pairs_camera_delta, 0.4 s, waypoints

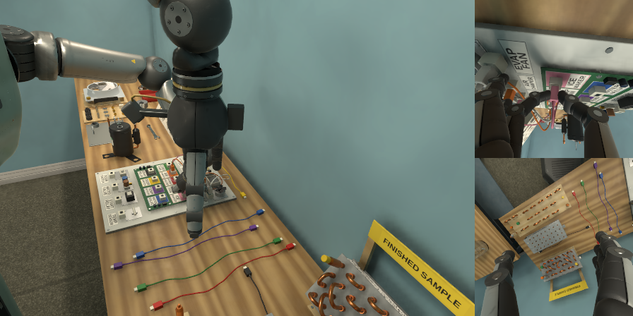R -55 45 463, -5 85 53, -2 -53 85, 126, tips 0 -75 145, 23 74 147, 0 74 147, -23 74 147. L -199 121 1214, -28 39 88, -90 22 -38, 5, tips 0 13 142, 23 -78 145, 0 -10 144, -23 -78 145. Base. Camera 807, 5 -85 -53

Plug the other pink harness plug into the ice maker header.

R: position x=+0 y=+0 z=+0 rotation rx=+0.0 ry=+0.0 rz=+0.0 | L: position x=+1 y=+0 z=+0 rotation rx=-0.3 ry=-0.3 rz=+1.1 grip=+6 thumb thumb_x=+0 thumb_y=+17 thumb_z=+0 index index_x=+0 index_y=+10 index_z=+4 middle middle_x=+0 middle_y=-3 middle_z=-4 ring ring_x=+0 ring_y=-21 ring_z=-13 | base forward=+0 left=+0 turn_left=+0.0
